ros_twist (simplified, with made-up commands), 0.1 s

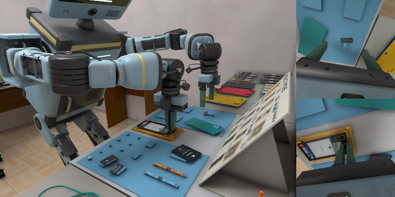R 545 -2 785, 0 0 -100, 100 0 0, 7. L 598 230 821, 0 0 -100, 0 100 0, 100. Base. Camera 855 -558 1098, -56 77 -31, 82 58 -5

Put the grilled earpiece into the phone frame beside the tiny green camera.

right_twist: {linear: {x: -0.004, y: 0.003, z: -0.015}, angular: {x: 0.00, y: 0.00, z: 0.00}}
right_gripper: {position: 0.004}
left_twist: {linear: {x: 0.000, y: 0.000, z: 0.000}, angular: {x: 0.00, y: 0.00, z: 0.00}}
left_gripper: {position: 0.100}
cmd_vel: {linear: {x: 0.000, y: 0.000}, angular: {z: 0.00}}
